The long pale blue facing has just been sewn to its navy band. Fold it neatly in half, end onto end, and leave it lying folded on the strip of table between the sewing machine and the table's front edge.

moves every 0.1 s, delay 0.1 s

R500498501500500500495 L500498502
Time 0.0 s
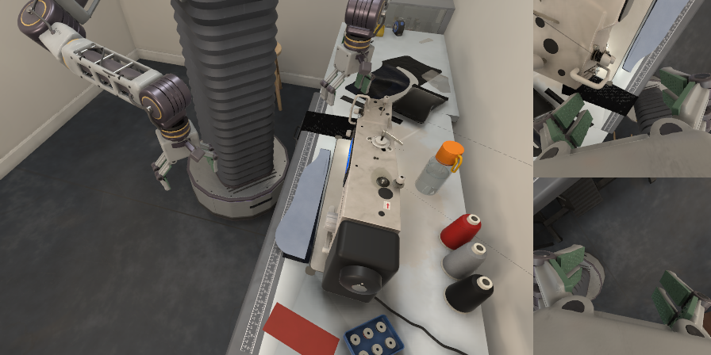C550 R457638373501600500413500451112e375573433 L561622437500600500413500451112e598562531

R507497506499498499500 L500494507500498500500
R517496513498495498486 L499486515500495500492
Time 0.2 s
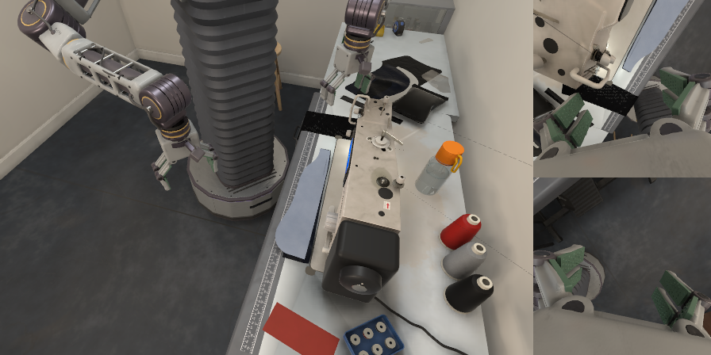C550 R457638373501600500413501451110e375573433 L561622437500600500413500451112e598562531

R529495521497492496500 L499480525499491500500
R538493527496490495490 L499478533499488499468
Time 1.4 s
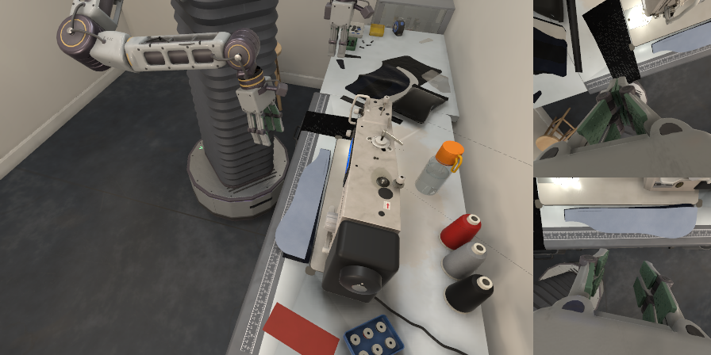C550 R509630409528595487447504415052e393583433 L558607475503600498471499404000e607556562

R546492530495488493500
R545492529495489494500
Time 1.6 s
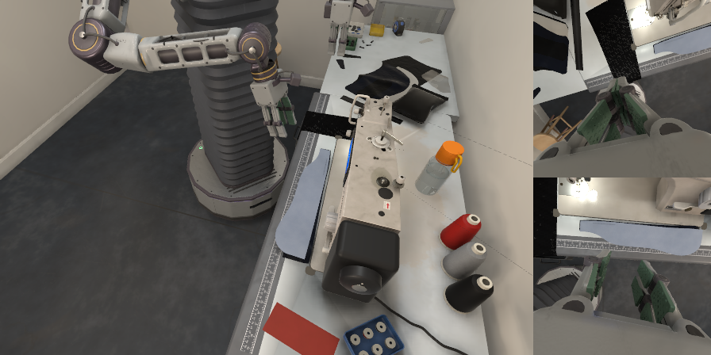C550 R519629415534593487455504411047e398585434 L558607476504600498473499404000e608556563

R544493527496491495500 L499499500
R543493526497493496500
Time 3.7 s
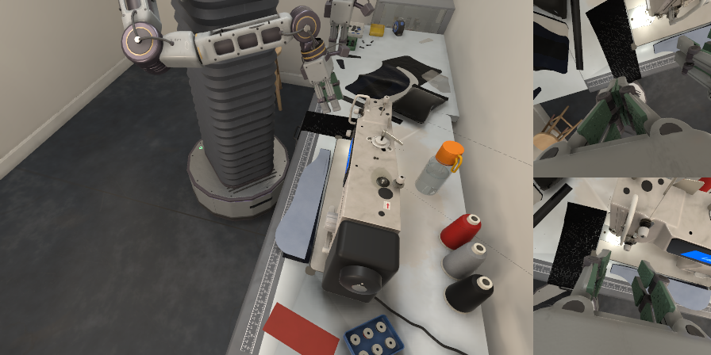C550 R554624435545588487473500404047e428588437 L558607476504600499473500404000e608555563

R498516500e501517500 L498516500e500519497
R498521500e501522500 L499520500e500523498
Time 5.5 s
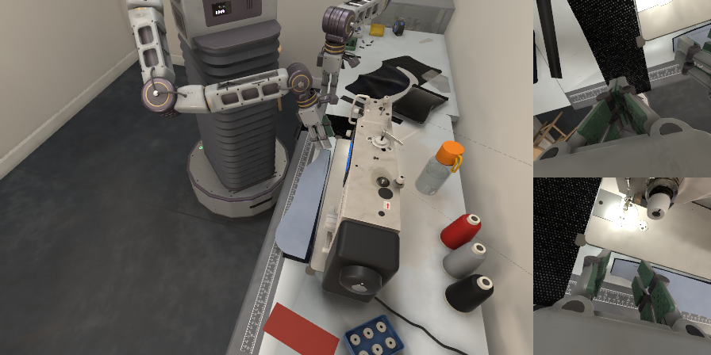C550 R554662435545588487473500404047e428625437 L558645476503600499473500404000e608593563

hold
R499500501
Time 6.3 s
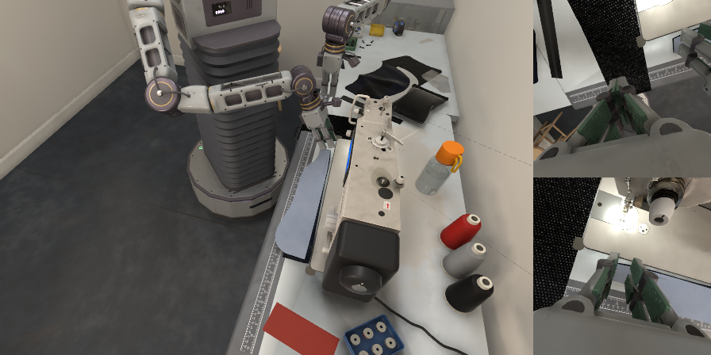C550 R557665434545589487473500404022e431625438 L558644476504600499473500404000e608593563

R504509498
R501508500
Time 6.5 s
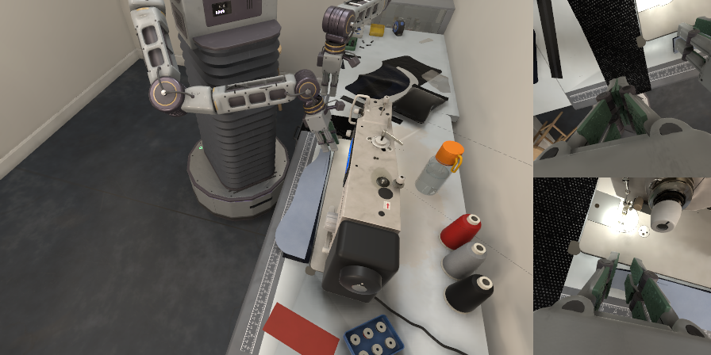C550 R559667434545589487473500404022e433625438 L558644476504600499473500404000e608593563

R500507500
R499507500
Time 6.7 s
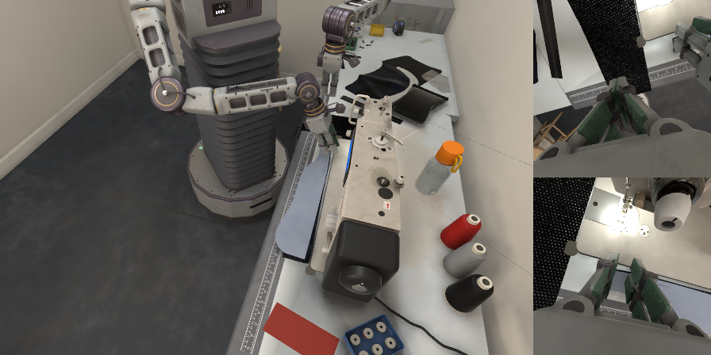C550 R560669433545589487473500404022e433626439 L558644476504600499473500404000e608593563

R498507500 L499499500
R498505501
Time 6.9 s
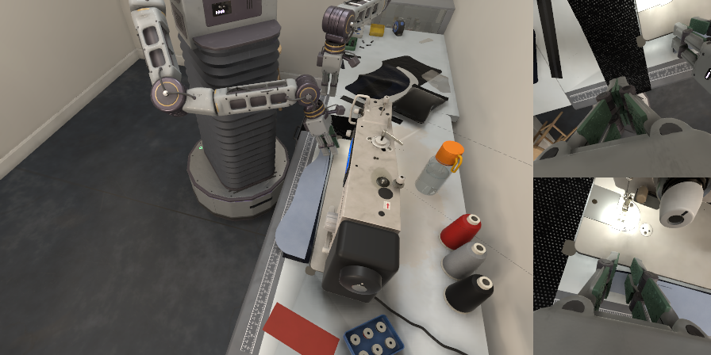C550 R560671433545588487473500404022e433626439 L558644476504600499473500404000e608593563

R498506501500500500500
hold
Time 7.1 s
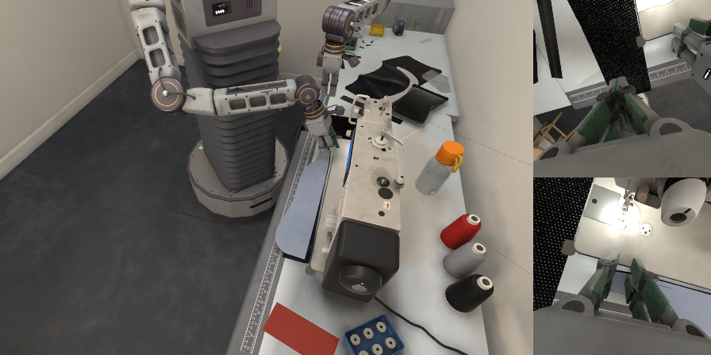C550 R560671433545588487473500404022e433627439 L558644476504600498473500404000e608593563

hold
R498506499500500500494
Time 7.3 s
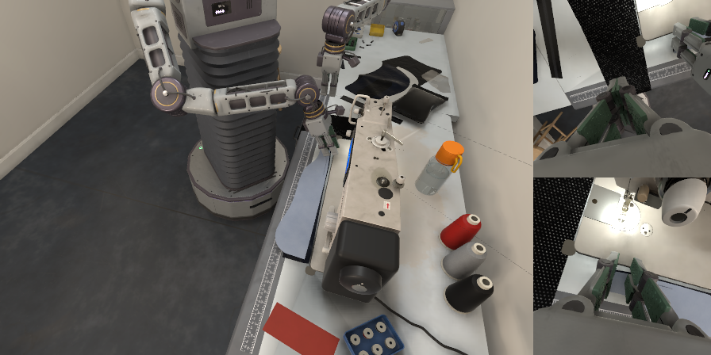C550 R560671433545588487473500404022e433627440 L558644476504600499473500404000e608593563

R497507497500500500490
R497507496
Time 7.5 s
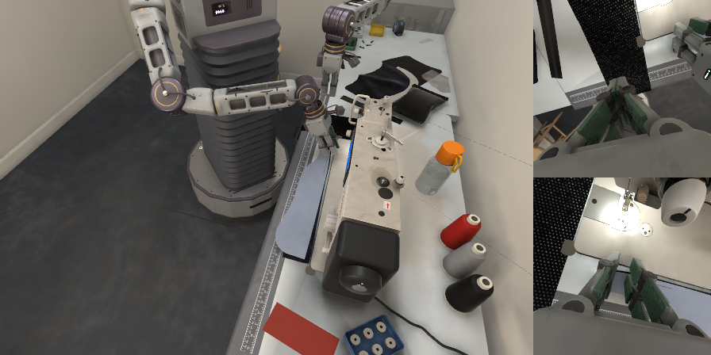C550 R560671433546588487473499404015e433627439 L558644476504600499473500404000e607593563

R497507497501500500495
R496507496
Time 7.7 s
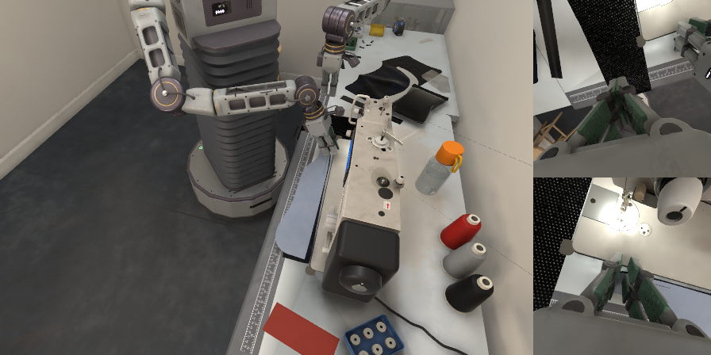C550 R560671432546588487473500404010e433627439 L558644476504600499473500404000e608593563

R496506497500500500495
R496506496
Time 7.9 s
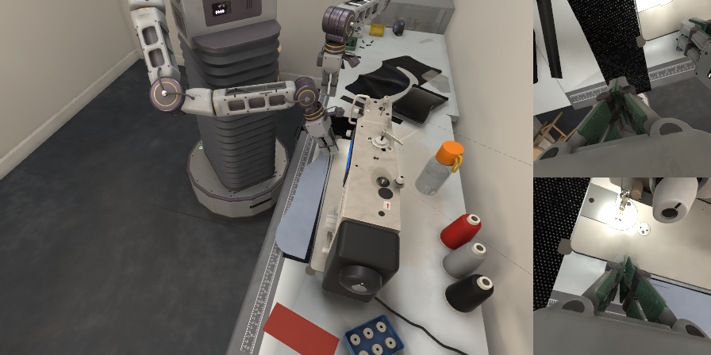C550 R560671432546588487473500404002e433627439 L558645476504600499473500404000e607593563

R497506497
R497506497
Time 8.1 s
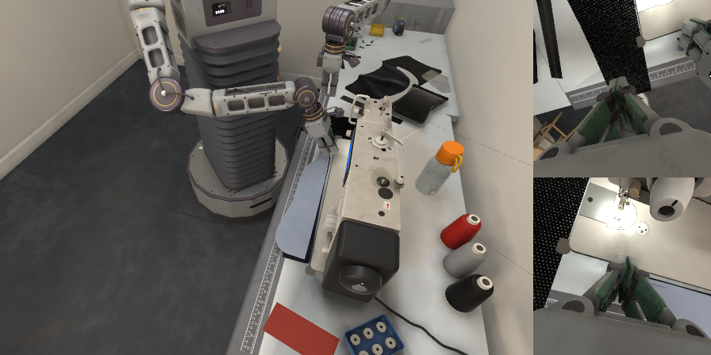C550 R559671431546588487473500404001e432627439 L558645476504600499473500404000e607593563

hold
hold
hold
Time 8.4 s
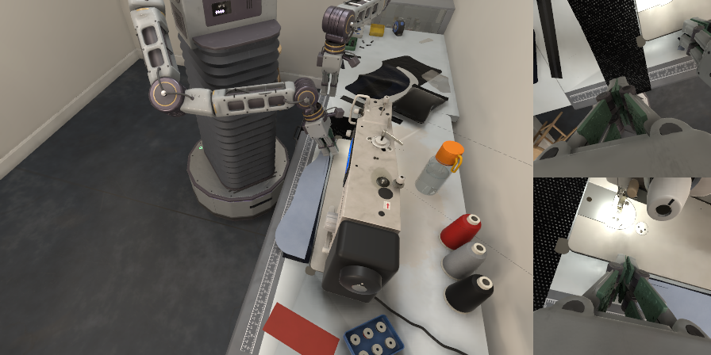C550 R559671431546588487473500404001e432626439 L558644476504600499473500404000e607593563

R496497497
R495487494
R496474491
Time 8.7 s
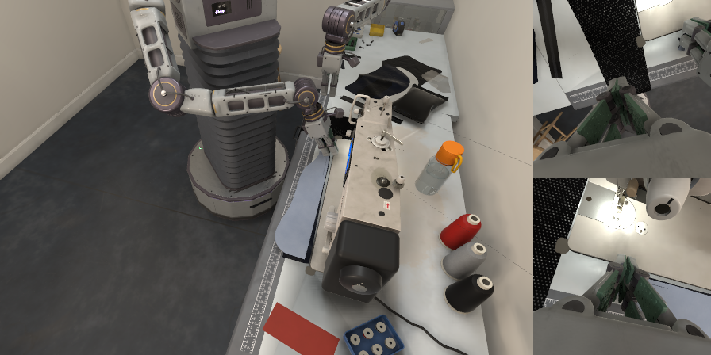C550 R559671431546588487473500404001e432626439 L558645476504600499473500404000e607593563

R495466488 L498498499
R491465481 L495498489499500500500
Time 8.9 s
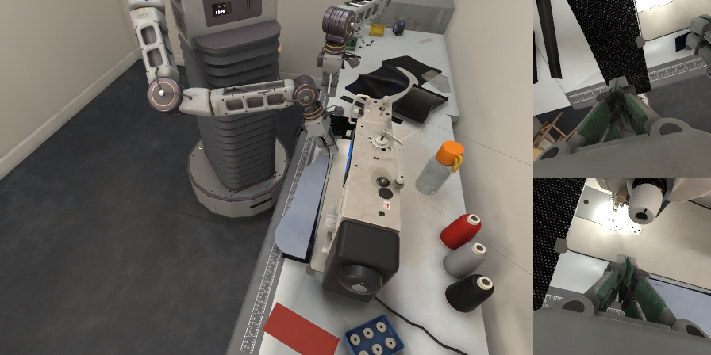C550 R558667428546588487473500404001e431625437 L558645476504600499473500404000e608593563

R488467473500500499500 L492499476498500501500
R486468464500500498500 L489499462497500501500
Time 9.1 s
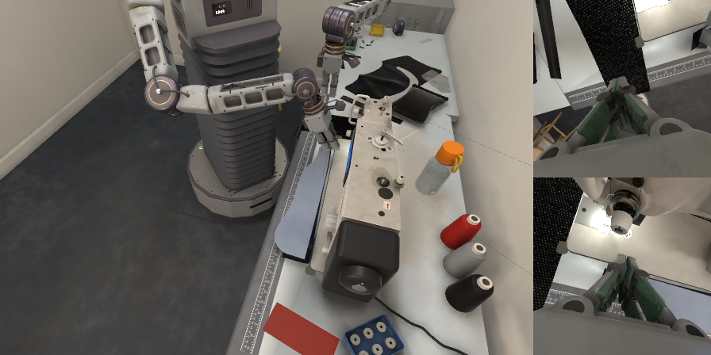C550 R557659425546588487473500404001e431622435 L558644474504600498473499404000e607594561

R484470459500500498500 L487499453496500501500
R482472455499500498500e487483486 L485499448495500501500
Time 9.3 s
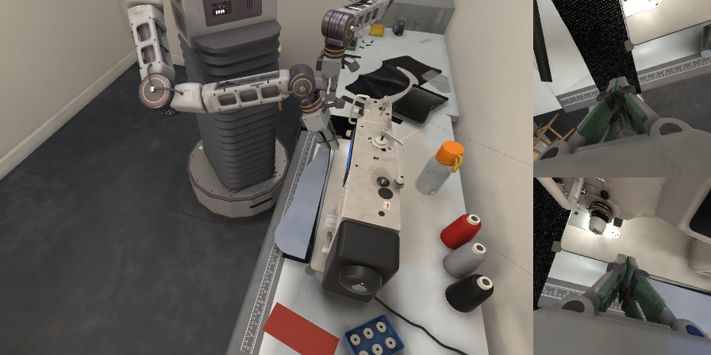C550 R555653418547587487473500404001e428620433 L556645467502600496473497404000e606596554

R481478454499500498500 L485499447494500502500
R480485452499500497500 L485498447494500502500e484504459
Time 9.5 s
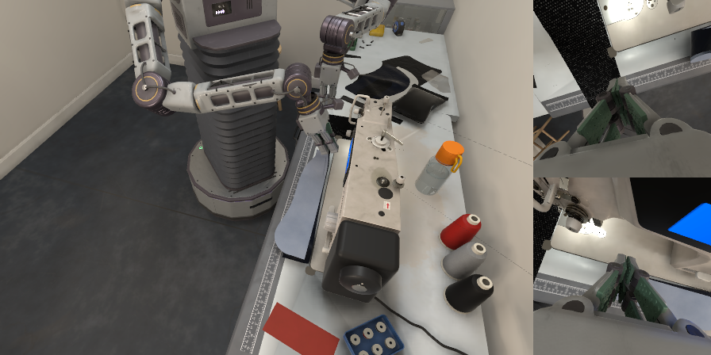C550 R551647408548587487473500404001e425617430 L553645456502600494473494404000e603599545

R480493451499501497500 L485498447494500501500
R480498451499501497500 L485498446494501501500
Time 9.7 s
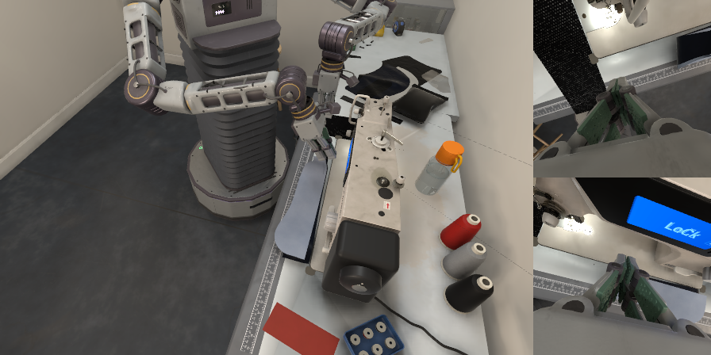C550 R548644398549586486473500404001e422614428 L551645444500599490473490404000e600600537

R480502450499500497500 L486499446494501501500
R480504450499500497500 L486499447494500502500
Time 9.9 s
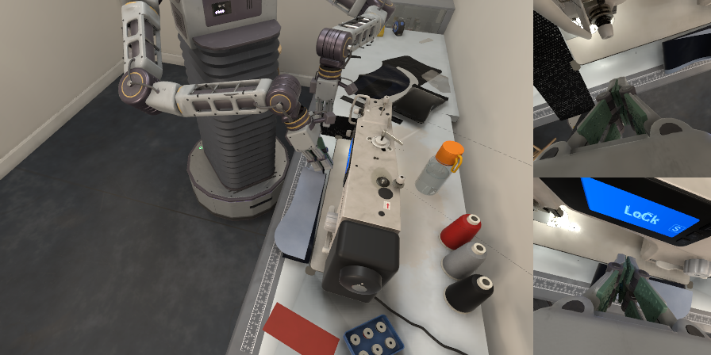C550 R544644387551585485473500404001e420613427 L548645433499599487473487405000e596600528

R480505451499500497500 L486500447493500502500
R481508454499500497500 L486501448494500501500
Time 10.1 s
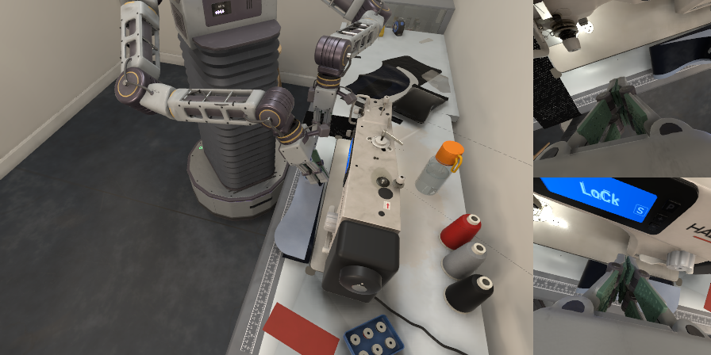C550 R540645376553584485473500404001e418612426 L545645422498599483473483405000e591601521

R483511458 L487503451495500501500e473496467
R486514463499501499500 L487506454496500501500
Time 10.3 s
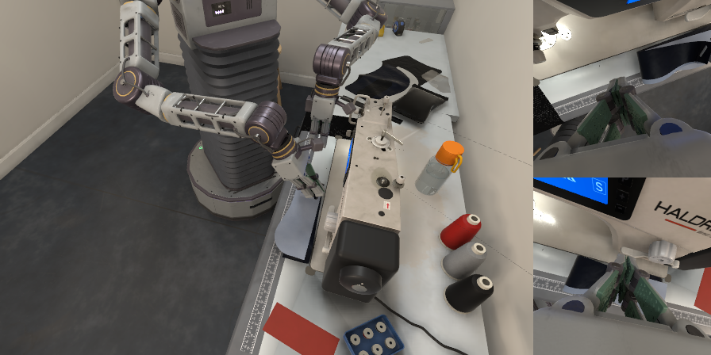C550 R536647366555582485473501404001e418611426 L543646410497598480473480406000e586601513

R489516468499501499500 L489508457
R490519472499500499500 L489510459
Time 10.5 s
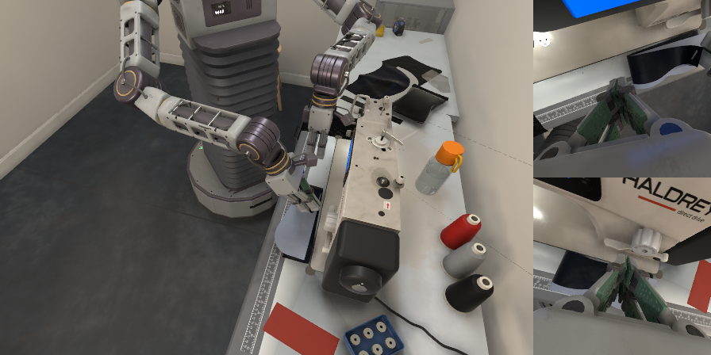C550 R533650358555582485473501404001e419610425 L540647400496597478473478406000e580600506

R491521474 L489510460
R492521477 L490512464
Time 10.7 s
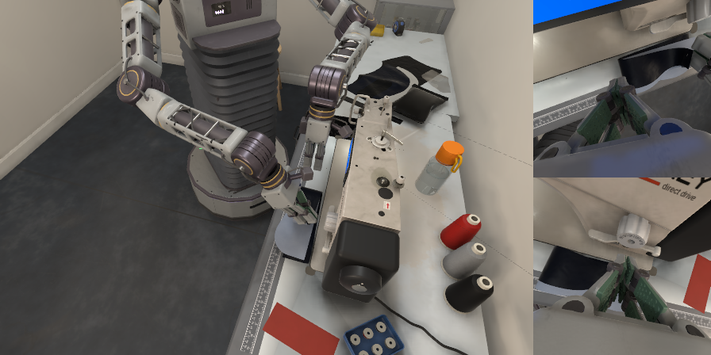C550 R531655351556581485473501404001e421610425 L538650391496597477473477406000e573599500

R492521478 L491513468
R494518482 L495515478
